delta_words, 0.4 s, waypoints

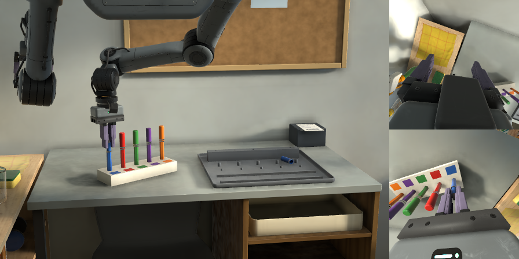R -279 451 1732, 0 100 0, -84 0 -55, 13. L -547 253 1868, -24 90 37, 94 12 30, 94. Base. Camera 579, 0 23 97, 100 0 0

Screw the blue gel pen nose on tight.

R right 0 tipaway 0 open 15 L right 0 tipaway 0 B500500500
